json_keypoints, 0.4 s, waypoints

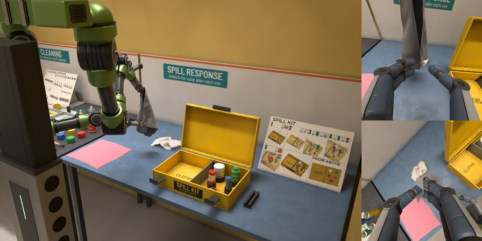R 599 37 1242, 49 -21 -85, -60 -78 -16, 0, tips 0 -7 146, 12 3 147, -12 1 147. L 501 -3 1086, 94 -1 -35, -1 -100 0, 26, tips 0 22 145, 12 -21 147, -12 -21 147. Base. Camera -700 -1067 1736, 78 50 -38, 54 -84 -1
{"right": {"points": [539.4, 61.1, 1343.7, 604.7, 44.3, 1243.9, 592.7, 28.7, 1240.6], "thumb": [0.0, -7.0, 145.6], "index": [11.5, 2.6, 147.4], "middle": [-11.5, 1.1, 146.6]}, "left": {"points": [388.8, -2.5, 1127.5, 501.3, -26.0, 1086.1, 501.5, 19.7, 1086.0], "thumb": [0.0, 21.6, 145.1], "index": [11.5, -21.1, 146.5], "middle": [-11.5, -21.0, 146.6]}, "base": [0.0, 0.0, 0.000]}

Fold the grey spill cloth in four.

{"right": {"points": [539.4, 61.3, 1343.8, 604.7, 44.4, 1244.0, 592.6, 28.8, 1240.8], "thumb": [0.0, 15.3, 132.9], "index": [11.5, -16.2, 137.3], "middle": [-11.5, -16.7, 136.9]}, "left": {"points": [388.8, -2.5, 1127.5, 501.3, -26.1, 1086.1, 501.5, 19.7, 1086.0], "thumb": [0.0, 21.9, 145.2], "index": [11.5, -20.9, 146.0], "middle": [-11.5, -21.3, 146.4]}, "base": [0.1, 0.2, 0.000]}
